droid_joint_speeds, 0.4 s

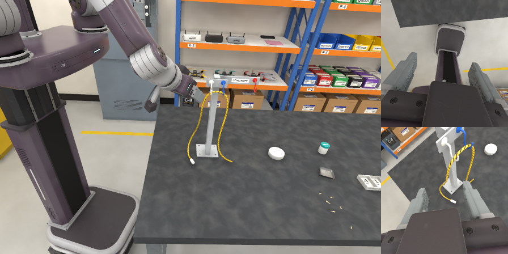R joints 0 23 56 67 78 48 -132, 524 -28 321, 25 73 -64, 94 -35 -3, 64. L joints -14 0 2 125 0 53 14, 329 121 481, 0 0 -100, 0 -100 0, 94. Torso joints 900. Base. Camera 669 -631 626, -18 80 -57, 96 26 5

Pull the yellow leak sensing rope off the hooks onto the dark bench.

[0.01, 0.07, -0.01, -0.07, 0.01, 0.05, -0.05, 0.32, 0.00, 0.00, 0.00, 0.00, 0.00, 0.00, 0.00, 0.00, 0.000, 0.000, 0.000, 0.000]
